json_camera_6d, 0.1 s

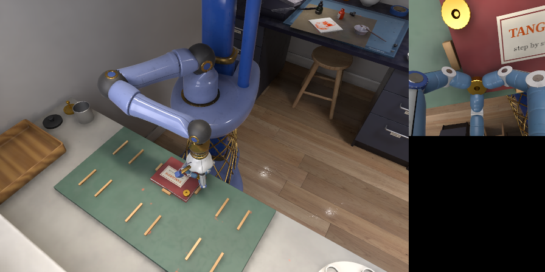R -16 153 1094, 0 66 75, -23 -73 64, 17, tips 0 -16 131, 15 8 130, -14 8 131. Base. Camera 949, 0 -66 -75
{"arm": {"position": [-0.016, 0.153, 1.094], "rotation": [-0.974, 0.168, -0.150, -0.225, -0.731, 0.644], "gripper": 0.017, "thumb": [0.000, -0.016, 0.131], "index": [0.015, 0.008, 0.130], "middle": [-0.014, 0.008, 0.131]}, "base": [0.000, 0.000, 0.000]}

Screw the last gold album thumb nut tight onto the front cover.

{"arm": {"position": [-0.016, 0.153, 1.094], "rotation": [-0.954, -0.225, 0.200, 0.300, -0.714, 0.632], "gripper": 0.002, "thumb": [0.000, -0.005, 0.123], "index": [-0.001, 0.000, 0.119], "middle": [0.001, -0.001, 0.120]}, "base": [0.000, 0.000, 0.000]}
